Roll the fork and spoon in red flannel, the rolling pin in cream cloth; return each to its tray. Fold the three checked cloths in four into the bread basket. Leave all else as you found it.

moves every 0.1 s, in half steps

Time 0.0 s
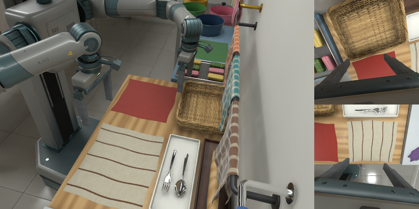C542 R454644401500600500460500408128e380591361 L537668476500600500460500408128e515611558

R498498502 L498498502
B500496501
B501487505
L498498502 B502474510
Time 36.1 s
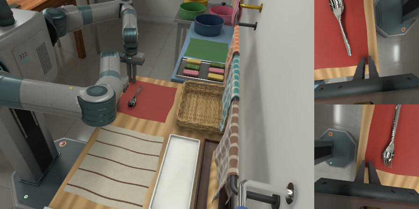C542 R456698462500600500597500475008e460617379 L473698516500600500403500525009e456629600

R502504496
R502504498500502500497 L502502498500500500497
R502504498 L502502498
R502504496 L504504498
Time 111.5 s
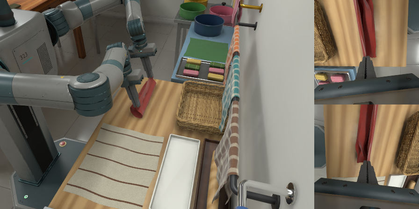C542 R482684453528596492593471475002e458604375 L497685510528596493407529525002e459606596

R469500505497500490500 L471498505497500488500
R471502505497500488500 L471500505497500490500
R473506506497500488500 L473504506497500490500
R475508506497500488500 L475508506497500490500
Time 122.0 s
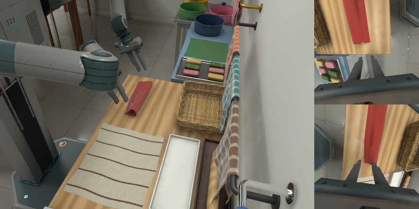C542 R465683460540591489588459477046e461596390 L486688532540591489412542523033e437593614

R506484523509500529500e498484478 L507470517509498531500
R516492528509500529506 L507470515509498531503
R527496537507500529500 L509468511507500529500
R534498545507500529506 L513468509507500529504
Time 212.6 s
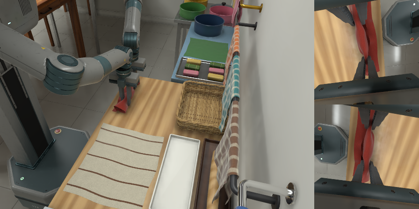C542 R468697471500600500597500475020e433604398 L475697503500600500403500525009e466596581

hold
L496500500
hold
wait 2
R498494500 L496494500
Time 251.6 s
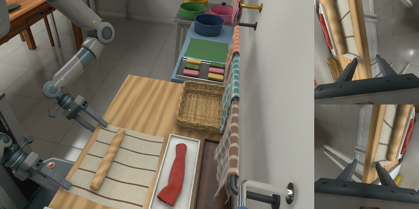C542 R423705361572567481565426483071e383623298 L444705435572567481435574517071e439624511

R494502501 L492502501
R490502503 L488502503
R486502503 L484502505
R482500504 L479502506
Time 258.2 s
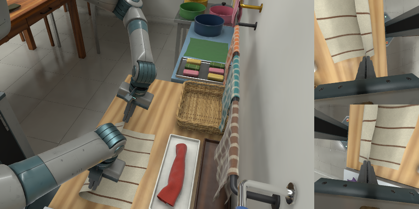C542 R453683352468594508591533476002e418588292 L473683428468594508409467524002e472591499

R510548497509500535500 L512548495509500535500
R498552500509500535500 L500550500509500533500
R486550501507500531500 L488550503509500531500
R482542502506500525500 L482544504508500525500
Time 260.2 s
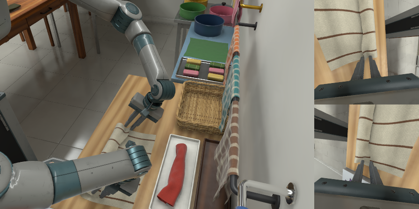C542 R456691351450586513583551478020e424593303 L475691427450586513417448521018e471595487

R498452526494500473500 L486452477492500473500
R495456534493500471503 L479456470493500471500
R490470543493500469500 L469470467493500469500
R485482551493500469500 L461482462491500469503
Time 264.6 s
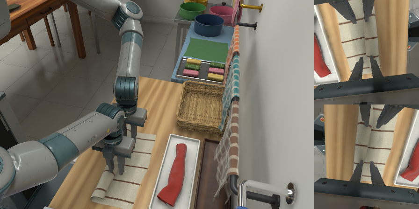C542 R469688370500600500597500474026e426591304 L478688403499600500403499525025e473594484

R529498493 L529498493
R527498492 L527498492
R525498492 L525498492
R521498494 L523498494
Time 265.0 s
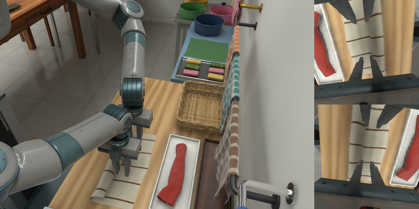C542 R475688369500600500597500474026e427590305 L484688402500600500403500525025e473593481

R514494495 L514494495
R506488499 L506488499
R496482502 L496482502
R484478505 L484478505
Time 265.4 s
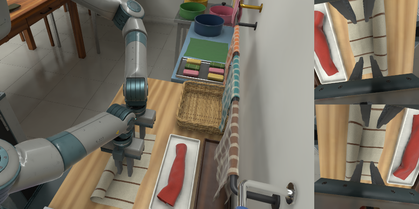C542 R477687368500600500597500474026e428589305 L486687401500600500403500525025e474592481

R469480509 L469480509
R457486512 L457486512
R444492515 L446492515
R438498517 L440498517
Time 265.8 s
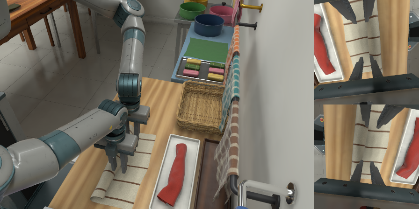C542 R471684370501600500597500474026e426589303 L480684403500600500403500525025e474592484

R440502515e491506493 L440502517
R447504513 L444504515
R461504511 L459504512
R473504508 L473504508
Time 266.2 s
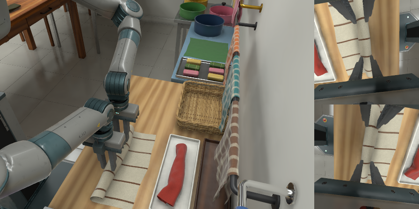C542 R462685372501600500597499474026e424590301 L470685405500600500403500525025e472594487

R486502505
L494500501
hold
hold
R490502503 L488502503
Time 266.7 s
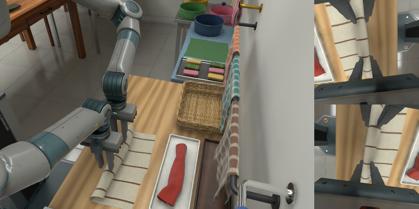C542 R460686373500600500597500474026e424591301 L469686406500600500403500525025e472594487

R482504504 L480504504
R475506506498498502500 L475508506
R477506506 L475506506498500500500
R483504507
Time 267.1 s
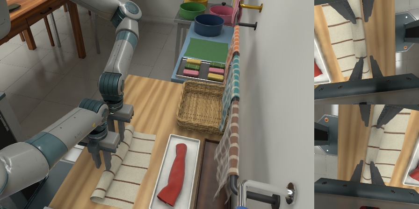C542 R458687373500600500597500475026e423592301 L466687406500600500403500525025e471596488

R492502503500500500500
L496500500
hold
hold
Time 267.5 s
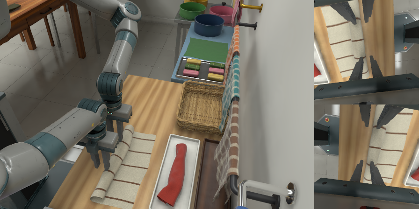C542 R456687374500600500597500475026e423592301 L465687407500600499403500525025e471596489

hold
R498500500 L498500502
R498502500 L498502502
R498504500 L498504502
R498504502 L498504502
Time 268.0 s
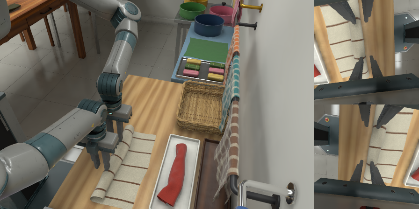C542 R456688374500600500597500475026e423593301 L465688407500600499403500525025e471596489

R498506502 L498506500
R498506502 L498506500
R498506500 L498506500
R498498500 L498498500
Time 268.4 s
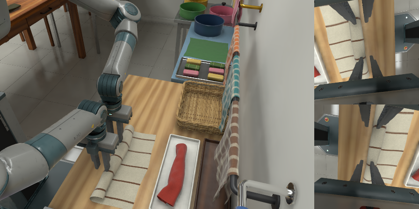C542 R456689374500600500597500475026e423593302 L465689407500600499403500525024e470597488

hold
hold
hold
hold
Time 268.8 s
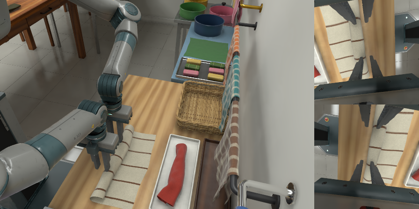C542 R456688374500600500597500475026e423593301 L465688407500600499403500525025e470597488

hold
R498502502 L498502502
hold
R504504498 L506504501
R512504497 L512504497
R521504494 L520504496
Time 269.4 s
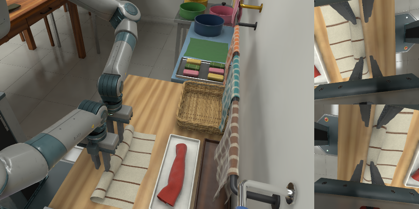C542 R457688374500600500597500475026e423593302 L466688406500600499403500525024e470597488

R525504492 L525504494
R527506492 L527506492
R527506492 L527506492
R527506492 L527506494
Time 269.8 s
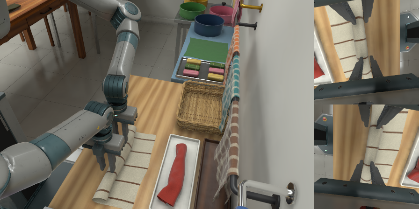C542 R462689372500600500597500475026e424592303 L470689405500600499403500525025e471596487

R527506492 L527506494
R529508493 L531508493
R531506491 L533508493
R533502491 L533504493
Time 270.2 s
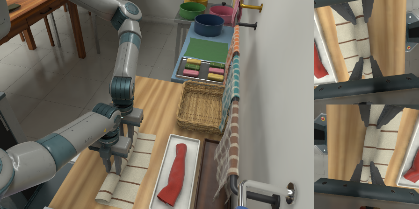C542 R467690371500600500597500475026e425592304 L476689404500600499403500525025e472595485

R531496493 L531498493
R531496493 L531496493
R531494493 L531494491
R531496491 L533496491
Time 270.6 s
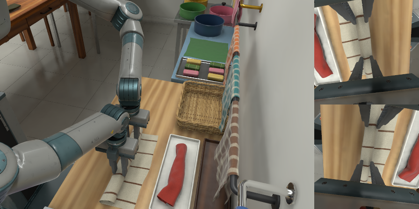C542 R473689370499600500597501475026e427591305 L481689402500600499403500525025e472594483

R531498491 L533498491
R531500491 L531502493
R529502493 L529502493
R529504493 L529504493
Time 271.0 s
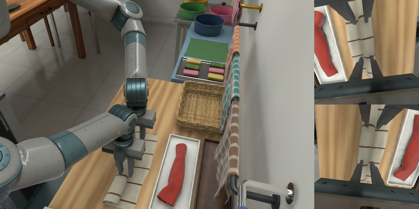C542 R478688368499600500597501475026e429590307 L487688401499600499403500525025e473593481

R525504492 L527506494
R523504494 L525504494
R521502494 L520502496
R514498495 L516498497
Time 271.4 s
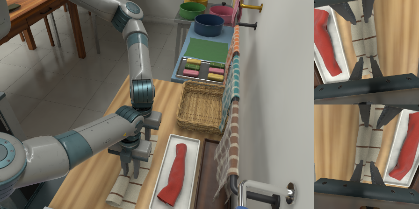C542 R483688367499600500597501475026e430590309 L491688400499600499403499525025e473593478

R508494497e508492505 L508494499
R496486500 L496486502
R484478505 L486478505e508486505
R469478509 L469478509
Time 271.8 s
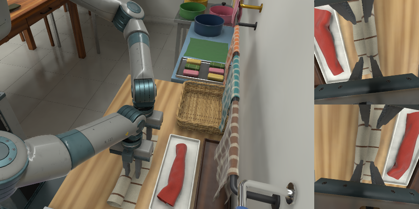C542 R483687367499600500597500475026e430588308 L492687400500600499403500525025e474592479

R457482512 L457484512
R447492513 L446492515
R442498515 L442498515
R444502515 L444502515
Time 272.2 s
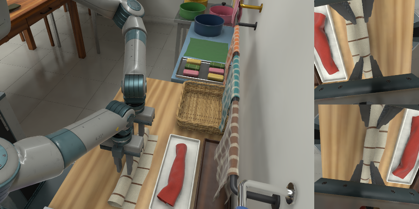C542 R475685369500600500597500475026e428588305 L484685402500600499403500525025e474592483

R451504514 L451504514
R461504511 L463504511
R473504508 L473502506
R486502503
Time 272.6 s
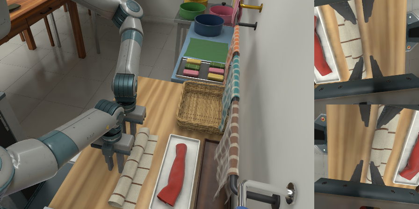C542 R469686371500600499597500475026e426590303 L477686404500600499403500525025e473593485

L494500501
hold
hold
R500506500 L500506500502500500500
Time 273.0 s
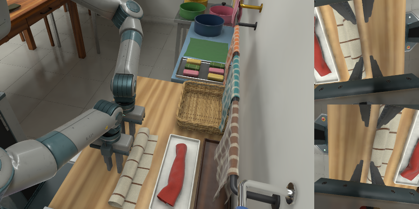C542 R468686371500600500597500475026e426590303 L476686404500600499403500525025e473594485

R504512500 L504514500
R504516498 L504516500
R506512499 L506514499
R510506497 L510508497
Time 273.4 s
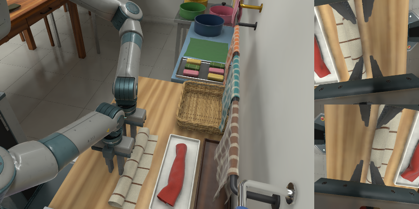C542 R469689370499600500597500475026e426591304 L477689404500600500403500525025e472595484

R514502497 L516502495
R520498496 L518498496
R523498494 L522496496
R525498492e511490507 L525498494
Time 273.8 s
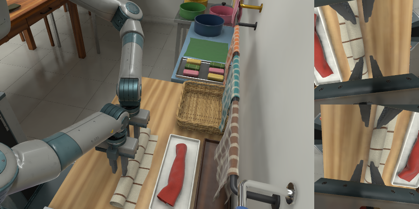C542 R473689370500600500597500475026e427591305 L481689403500600500403500525024e472594483

R527498492 L527498494
R527500492 L529500493
R527502492500502500500 L529502493
R529500493 L529502493
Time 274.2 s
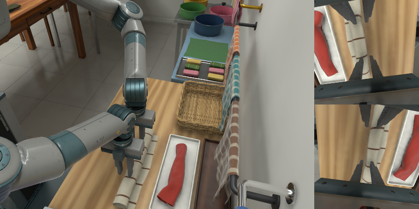C542 R478688368500600500597500475026e429590306 L486688401500600500403500525024e473593481

R529502491 L529504493
R529504491 L529506493
R529504491 L529506493
R529506491 L529508493e502494476
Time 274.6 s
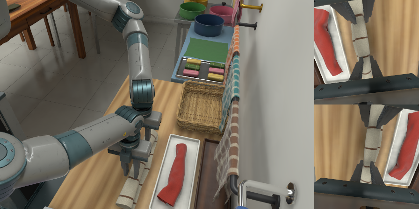C542 R483688367500600500597500474026e430589308 L492688400500600500403500525025e474593478

R531508491 L531510493
R531506493 L531508493
R529500493 L527502494
R527494492 L527496494
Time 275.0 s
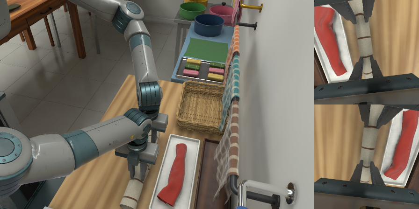C542 R489689365499600500597500474026e432589311 L497689398499600500403499525025e474592475

R527494492 L527496494
R527494494 L527496492
R527496494 L527498492
R527500492 L527500492
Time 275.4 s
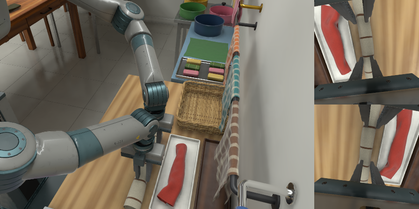C542 R493688364500600500597500474026e433589313 L501688397499600500403499525025e474591472

R525500492 L525502494
R516496495 L516498495
R508492497500500498503 L508494499500500498503
R502484500 L502486500
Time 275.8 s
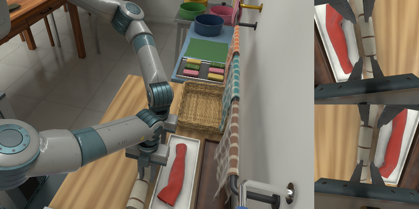C542 R496688363500600500597500474027e434588315 L505688396499600500403499525028e474590470

R496474502500500498510 L496476504500500500503
R485468511 L484468519
R474470520499500494511e501484486 L474464538500500500503
R467472531497500492500 L469462559
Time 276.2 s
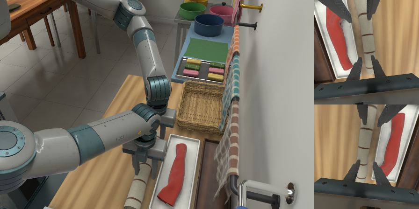C542 R494683365502600500597498474048e434586312 L503683400500600500403500525034e476588475

R468476539497500488508 L471458572
R478484546495500486500 L481456581498500496500e506470591
R488496549495500484507 L492454588497500492505
R495506554496500482500 L504452593495500486500
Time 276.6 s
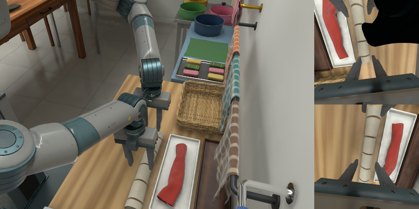C542 R491681372510599497596490474063e434585311 L500676412503600499403503525039e477584491

R501510556494500479503 L509454595496500482500
R503510553494500479500 L513458583496500480500
R504510543495500484500 L512466567496500482500
R504506526 L506478541497500488500
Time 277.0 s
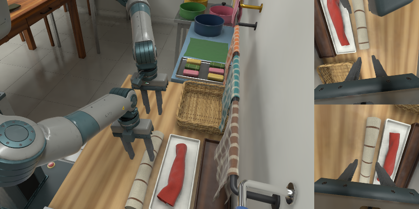C542 R492683381521598494594478475066e435589317 L502669427514599496404515525039e474579509

R501502510501500494500
L500496504
hold
hold
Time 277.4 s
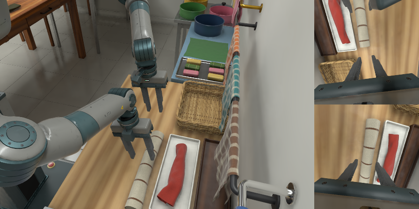C542 R492683382523597494594476475066e435589317 L503668429517599496405517525039e473578512

R498498500
R500506498498498500500
R505518492
R509530491498498500497
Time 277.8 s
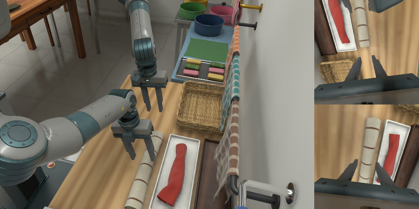C542 R493685382523597493594476476066e435590318 L503668430517599496405517525039e473578512

R509536489
R507538493500500500497
R505538494
R504532496500500500497
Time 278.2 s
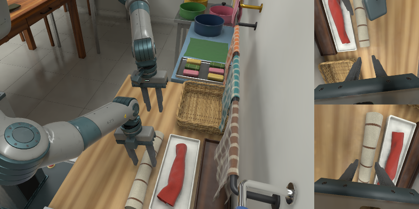C542 R495692381523597493594476476059e434593320 L503668429517599496405517525039e473578512

R502522498
R500512500
hold
hold
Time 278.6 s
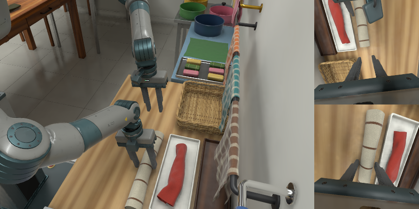C542 R495695381523597493594476476059e434595322 L503668429517599496405517525039e473578512

hold
R498498500500500500491
hold
hold
hold
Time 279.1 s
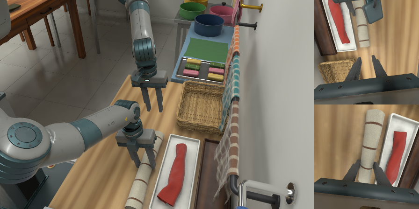C542 R495695381523597493594476476050e434595322 L503668429516599496405517525039e473578512

R496498498502500498490
R496498498502500498490
R496498498500500500490
R498498500500500500490
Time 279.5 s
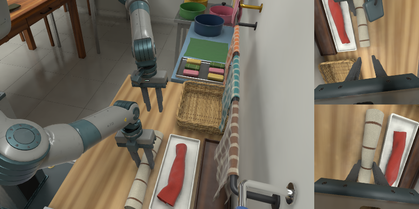C542 R495695380523597494594476476041e433595321 L503668429516599496405517525039e473578512

R498498500500500500490
hold
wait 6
R496496498
hold
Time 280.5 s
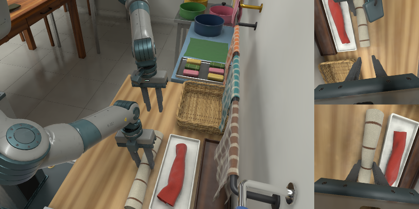C542 R495695380523597494594476476041e433595321 L503668429516599496405517525039e473578512

hold
hold
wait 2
Re508500501 L498496500e504502498
R498496500e508504497 Le506508499
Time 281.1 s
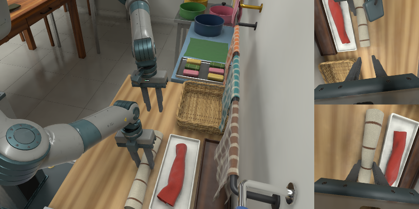C542 R495695380523597494594476476041e434595321 L503668429517599496405517525039e473578512

Re509512493 Le506514501
R498494498e509518489 Le506518503
Re509520487 Le508522503
Re509522487 Le508524503
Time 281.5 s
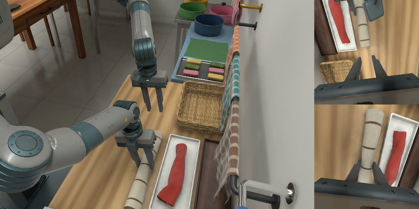C542 R495694380523597494594476476041e435597319 L503668429517599496405517525039e474581513

R498496500e509524489 Le508524503
Re509522491 Le506524503
Re509522493 Le506524501
R498498500e507520493 Le506522501
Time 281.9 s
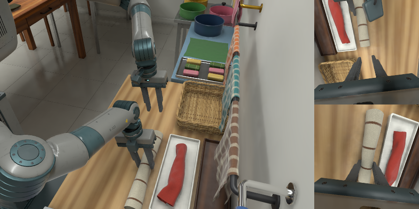C542 R495694380523597494594476476041e436601316 L503668429517599496405517525039e475585514

Re505516494 L498498498e504518498
Re504512496 Le504514498
hold
hold
